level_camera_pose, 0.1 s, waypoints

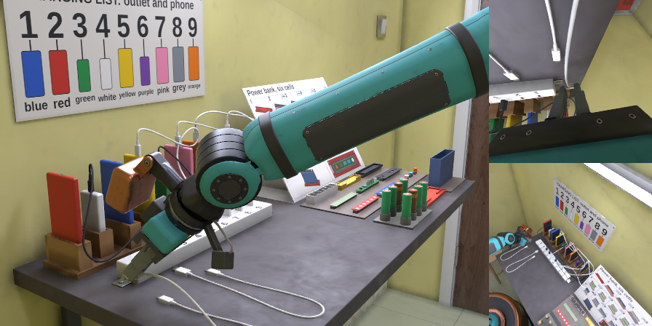R -162 332 719, -62 74 25, -37 0 -93, 15. Base. Camera 384, 0 23 97, 100 1 0
R460583430438574525463500407015 B500500500

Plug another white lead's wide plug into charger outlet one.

R460582431444582515475500403000
